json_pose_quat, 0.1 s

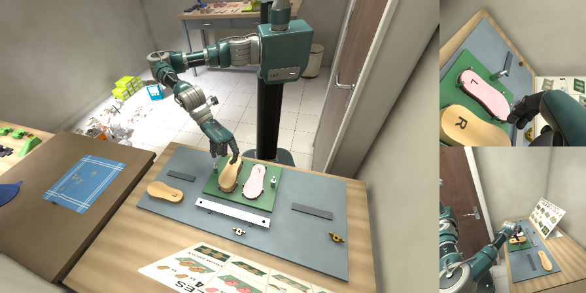R 495 -255 120, 32 -7 -95, 49 86 10, 60, tips 15 9 124, 23 84 126, 7 85 125, -10 40 66, -22 40 59. Base. Camera 976 -195 647, -71 -10 -70, -2 99 -12
{"arm": {"position": [0.495, -0.255, 0.120], "rotation": [0.164, 0.261, 0.951, 0.007], "gripper": 0.060, "thumb": [0.015, 0.009, 0.124], "index": [0.023, 0.084, 0.126], "middle": [0.007, 0.085, 0.125], "ring": [-0.010, 0.040, 0.066], "little": [-0.022, 0.040, 0.059]}, "base": [0.000, 0.000, 0.000]}

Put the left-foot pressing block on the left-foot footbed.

{"arm": {"position": [0.503, -0.286, 0.132], "rotation": [0.264, 0.342, 0.902, 0.019], "little": [-0.021, 0.039, 0.060]}}
